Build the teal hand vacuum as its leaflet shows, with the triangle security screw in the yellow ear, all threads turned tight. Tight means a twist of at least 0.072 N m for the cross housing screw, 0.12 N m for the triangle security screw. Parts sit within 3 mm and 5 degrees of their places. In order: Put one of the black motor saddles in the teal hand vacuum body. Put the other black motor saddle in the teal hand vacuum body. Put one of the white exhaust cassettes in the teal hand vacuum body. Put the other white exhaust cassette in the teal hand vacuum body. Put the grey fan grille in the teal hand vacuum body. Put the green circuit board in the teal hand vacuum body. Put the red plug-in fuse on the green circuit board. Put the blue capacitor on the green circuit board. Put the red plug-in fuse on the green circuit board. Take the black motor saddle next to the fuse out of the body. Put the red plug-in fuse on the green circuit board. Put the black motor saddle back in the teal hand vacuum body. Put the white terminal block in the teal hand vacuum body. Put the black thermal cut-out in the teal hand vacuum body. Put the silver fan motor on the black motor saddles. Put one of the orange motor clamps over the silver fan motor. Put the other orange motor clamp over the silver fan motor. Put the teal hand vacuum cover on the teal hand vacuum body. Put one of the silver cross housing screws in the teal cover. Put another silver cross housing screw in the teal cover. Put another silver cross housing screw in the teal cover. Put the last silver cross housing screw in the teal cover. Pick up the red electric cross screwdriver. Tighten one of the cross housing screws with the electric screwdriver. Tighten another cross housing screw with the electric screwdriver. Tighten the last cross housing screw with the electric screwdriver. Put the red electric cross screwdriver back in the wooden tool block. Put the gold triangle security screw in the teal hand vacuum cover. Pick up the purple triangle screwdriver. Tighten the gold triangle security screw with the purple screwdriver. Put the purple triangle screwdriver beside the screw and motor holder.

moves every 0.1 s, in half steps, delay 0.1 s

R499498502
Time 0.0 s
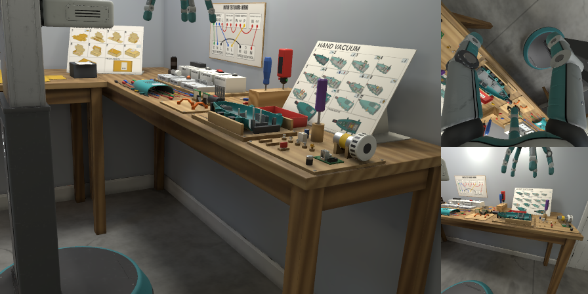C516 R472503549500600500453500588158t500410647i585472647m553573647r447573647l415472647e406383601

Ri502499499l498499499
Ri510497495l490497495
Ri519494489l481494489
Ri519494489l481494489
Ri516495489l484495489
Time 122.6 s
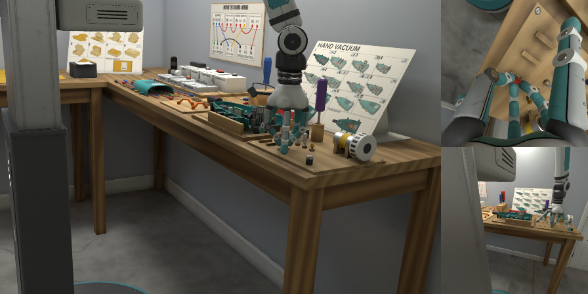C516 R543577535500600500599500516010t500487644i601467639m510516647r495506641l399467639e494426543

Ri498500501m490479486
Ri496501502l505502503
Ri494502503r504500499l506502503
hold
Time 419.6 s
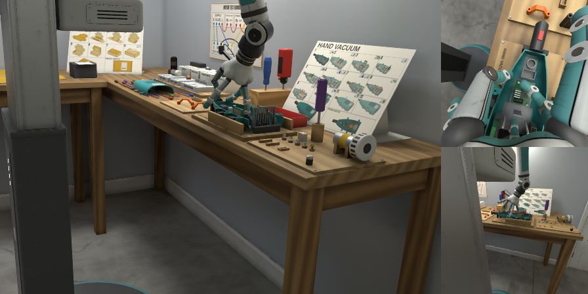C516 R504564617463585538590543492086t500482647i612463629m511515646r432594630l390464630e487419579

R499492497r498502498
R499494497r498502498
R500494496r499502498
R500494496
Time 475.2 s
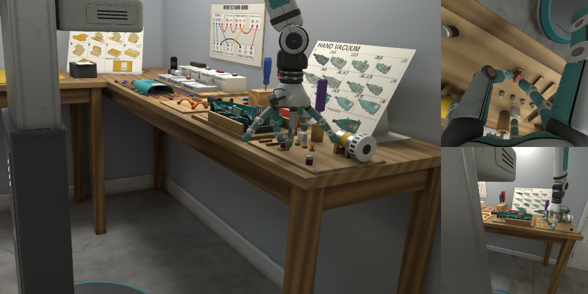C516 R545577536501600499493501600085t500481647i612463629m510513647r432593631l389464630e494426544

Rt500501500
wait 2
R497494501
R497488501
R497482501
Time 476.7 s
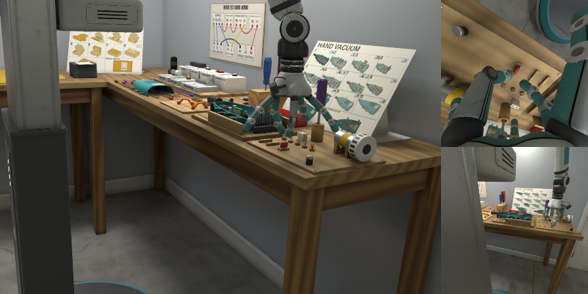C516 R545570536501600499489501599083t500482647i612463629m510514647r434591633l389464629e491421544

R492502498500472500500i501500500r520473514
R494502499500472500500r513483505
R494502499499474502500r509488501
R495500497499474502500r507490500
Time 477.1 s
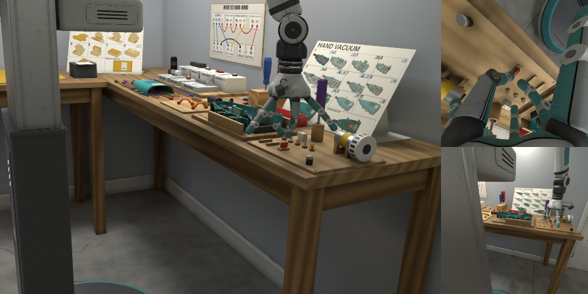C516 R544571536501600499469501595053t500487647i613463629m508511647r455562647l387463629e491421544

R493500496500472500500r507490500
R492502498502474501500r507491500
R496500500500484500500r507490500
Rr507490500
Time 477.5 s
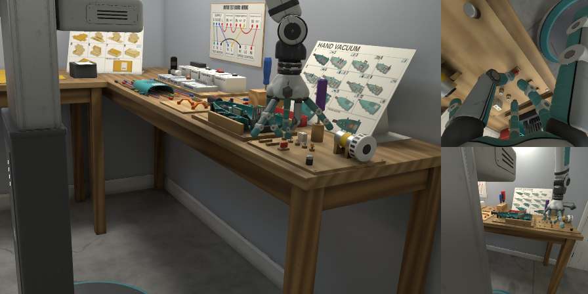C516 R543572535500600500453500588044t500487647i613463629m508511647r463551646l387463629e491421544

R497498501500500500500r507490500
Rr507490500
Rr507490500
Rr507490500
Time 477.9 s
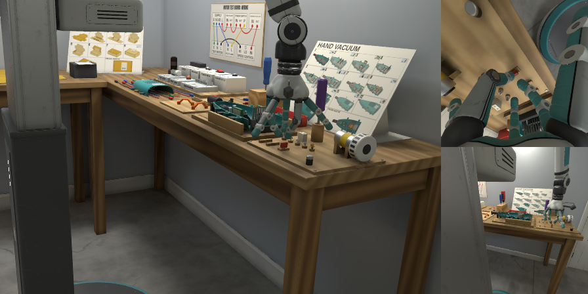C516 R543572535500600500453500588035t500487647i613463629m508511647r471540647l387463629e491421544

Rr507490500
Rr507490500
Rr507490500
Rr507490500
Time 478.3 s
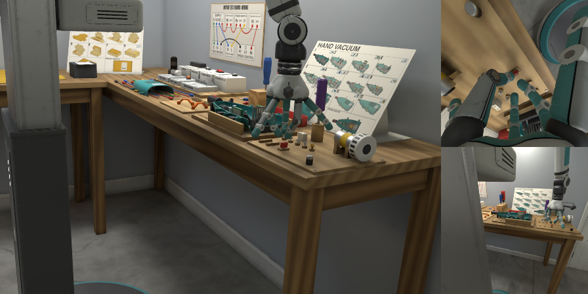C516 R543572535500600500453500588025t500487647i613463629m508511647r479529647l387463629e491421544

Rr507490500
Rr507490500
Rr507490500
Rr507490500
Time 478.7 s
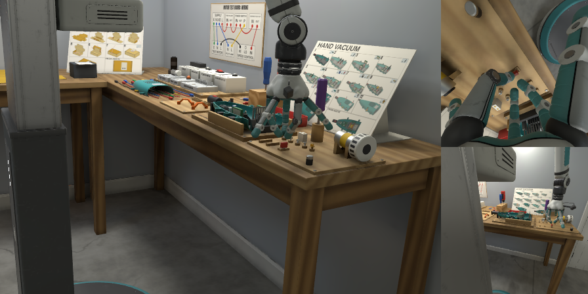C516 R543572535500600500453500588016t500487647i613463629m508511647r487518647l387463629e491421544

R498504499t500507496i499500501m496495496r503496496l502501502
R497508501t500501500i500501500m500500499r501499499l500501500
R497512501t500499501i500500499m501501500r502498500
R497512501l499500499
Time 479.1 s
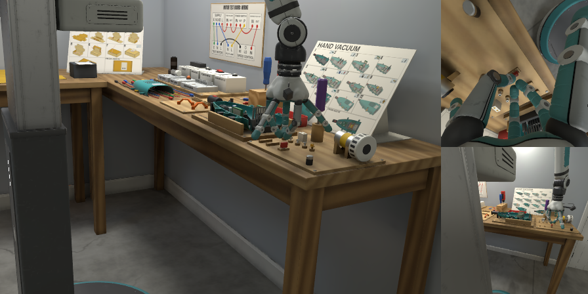C516 R543573536500600500453500588010t500489646i611464631m507509645r490513646l388464629e492422543

R498508499t500498501i503499497
R498504499i502499498
R498502499
Ri503499497
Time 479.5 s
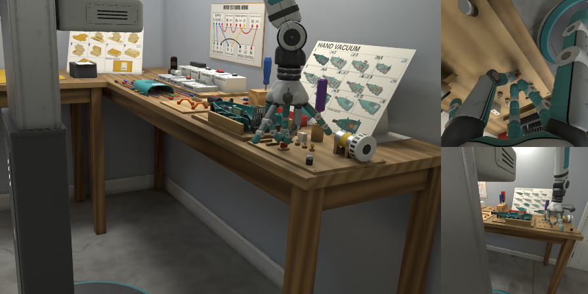C516 R543575535500600500453500588011t500487647i610464631m508511646r492511647l387464629e493424543

hold
hold
R499498497509500505500t500504500i502499498m498498500r502497500
R500500496516500508500t500505500m497497500r503496500
R501500494518500509500t500506500m497496500r503495500
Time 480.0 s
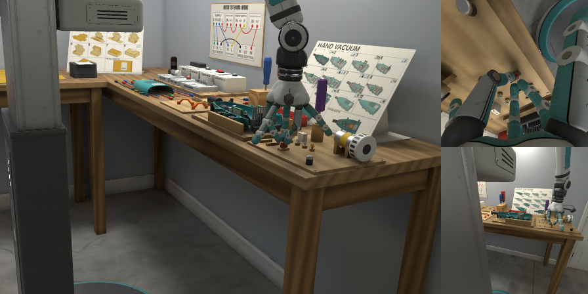C516 R543575535497600506453494588007t500490647i611464631m507510647r493509647l387464629e493425541

R500498496518500509500t500506500m497496500r504494501
R500498496515500507500t500502499m496495501r503497500
R499498497511500505500t500500499m495494501r501500498
Rt500507496i500501500m495495496r506493494l501500502
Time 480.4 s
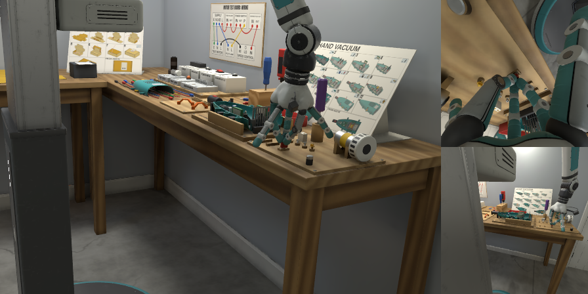C516 R544575534492598517454481587001t500493647i612463630m506506649r493507649l387464629e494428537

Ri499501501m495496494r507493495l502500502
Rl503501503
Rl504501504
Ri501499499r507494497l504501503
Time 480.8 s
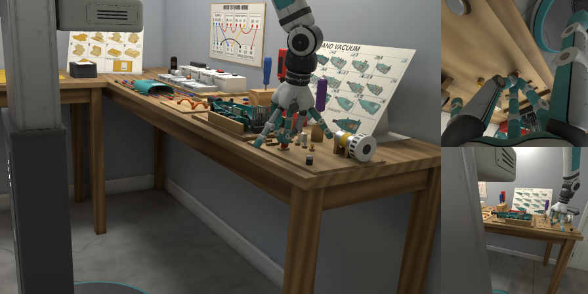C516 R544575534491598517454481587000t500495646i609465633m507507647r494506648l389464631e494428537

R496500502
Rl501500501
Rt500505497l500500501
Rr506494496
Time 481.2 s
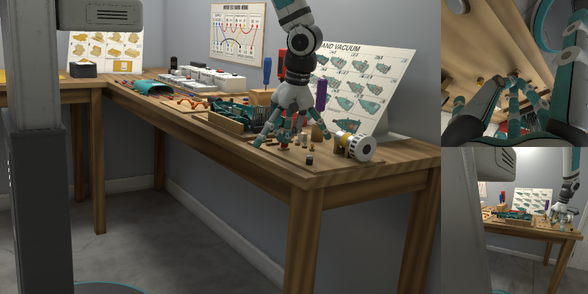C516 R544575535492598517454481587000t500495646i610464632m507507647r494506649l392465633e494428537

Rl500501500
hold
Rl500500499
R494500501l501500500
R493502503
hold
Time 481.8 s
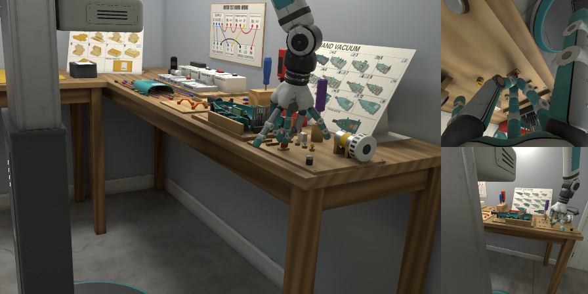C516 R543575535492598517454481587000t500495646i610464632m507507647r494506649l393465634e494428537

R496504502
R497508501
R497508501
R497508501t500505497i499500500m494494496r507492495l500500501
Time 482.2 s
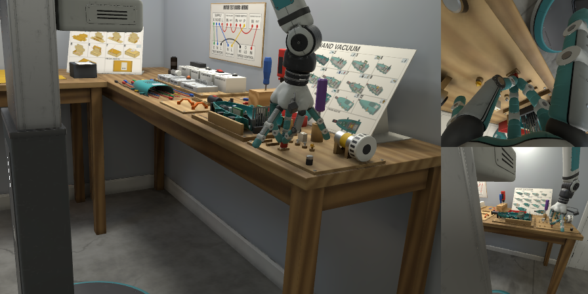C516 R543575535492598517454481587000t500496645i610464632m507507647r494506649l393465634e494428537

Rt500504498m495495496r506493495
hold
R496508502i498501501l501500500
Rt500504498l498499498
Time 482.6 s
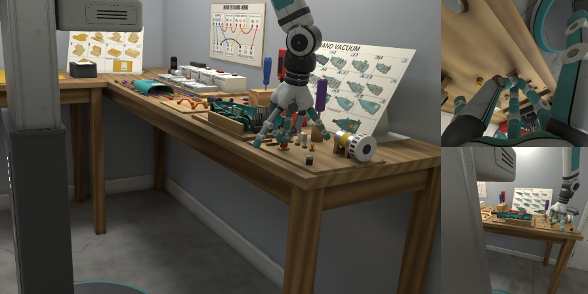C516 R543575535492598517454481587000t500497645i608464632m507507647r494507649l393465635e494428537

R496510502t500505498m494494496r507491495l499499499
R497512501t500503498m495495496r506492495l501500500
R497514501l502501501
R496516502l501501501
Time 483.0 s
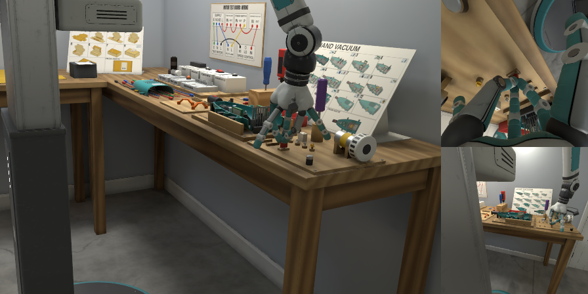C516 R543575535492598517454481587000t500498645i607465634m507508648r495508650l394465635e494429537

R496516502
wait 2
R496518502
R496520502
R496522502
R496524502
hold
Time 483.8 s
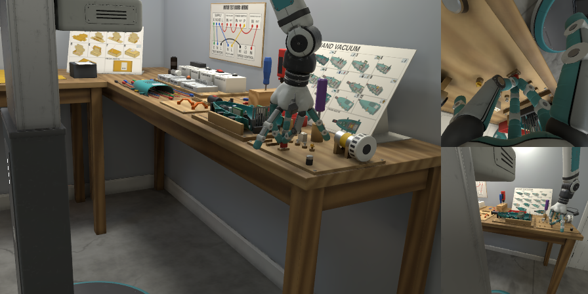C516 R543576535492598517454481586000t500499644i607465634m507509647r495509650l393465634e494429537

R496524502
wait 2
R496520502
R496514502
R496508502
R496504502
R496500502
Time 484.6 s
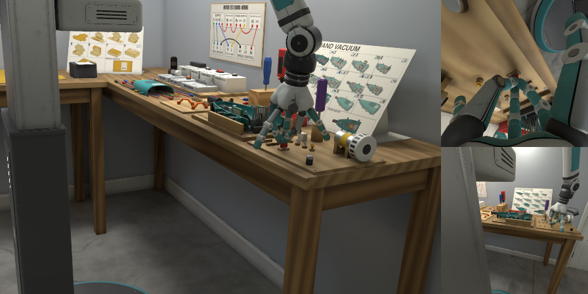C516 R543575535492598517454481587000t500498644i607465634m507508647r495508650l393465634e494428537

R497496501
R497492501t500504498i501500500r506493496
R498490499r506492496
Rt500504498
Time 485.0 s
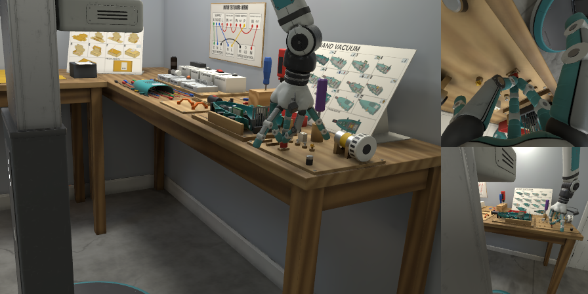C516 R543574535491598517454481587000t500497645i607465633m507507647r494507650l393465634e494427537

Rt500505497i499500501m494494496r507492494
Rt500506497r508491494l501500500
Rt500507496i498501502m493493495r508491493l501500501
Rl501500501
R497500501494500499500t500502498i501500500m496496496r505495495l499500499
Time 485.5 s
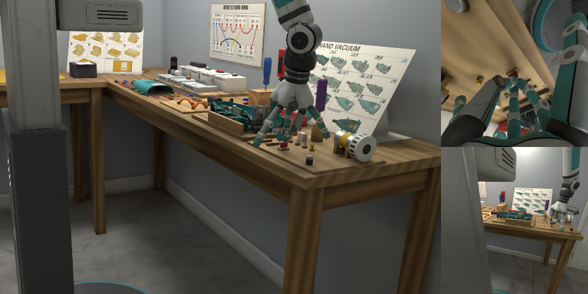C516 R543574535491598517454481587000t500497645i606466635m507507647r494506650l393465635e494427537

R496500502487500494500t500493500i504499496m500502498r500502496l496499497
R495500504485500491500t500487501i506498494m503506499r496507497l494498494
R495500504485500491500t500487502i504499496m503507500r496507498l494498495
R498500503484500492500i502499498
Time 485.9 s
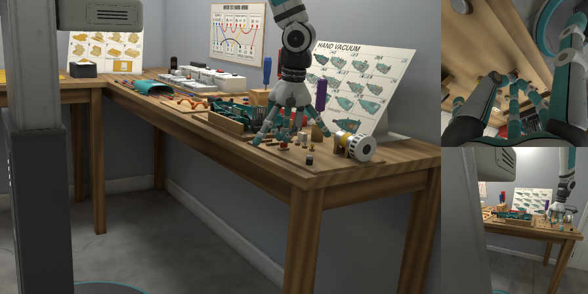C516 R543574535497600507453492588011t500486646i608465634m508511646r492510646l389464631e493425541

R499500502485500493500i502499498
R497500501491500495500
R497498501
hold
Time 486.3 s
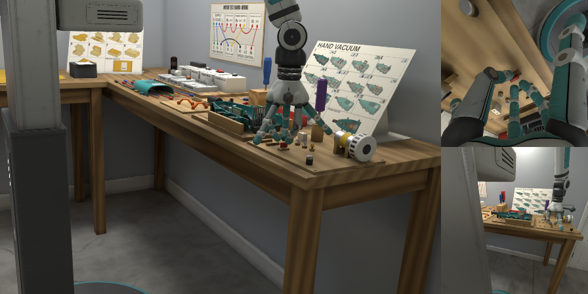C516 R543575535500600500453500588018t500483647i607465634m510514646r490513647l387464629e493423543

hold
R498504499500502500500
R497510501
R497510501500502500500
R497506501
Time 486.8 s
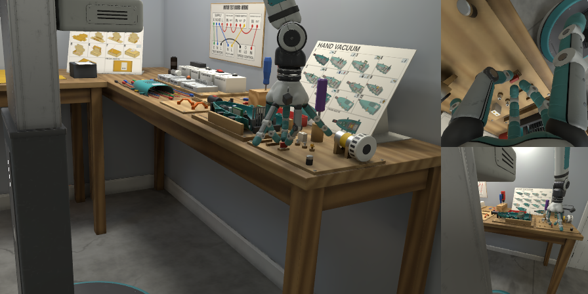C516 R543576535500600500454500589018t500483647i607465634m510514646r490513647l387464629e493425543

R498502499
R498500499
hold
hold
